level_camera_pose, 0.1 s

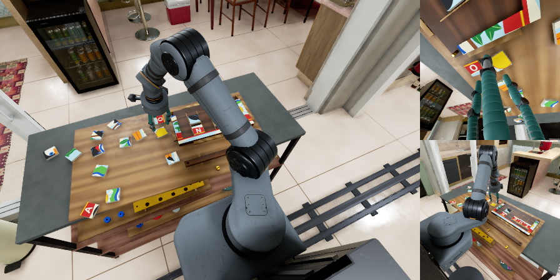R -236 697 579, -16 97 19, 55 25 -80, 66. Base. Camera 766, 0 82 57, 100 0 0
R441674395484597519555525420066 B500500500

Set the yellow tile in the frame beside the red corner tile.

R439675394484597520551525418066
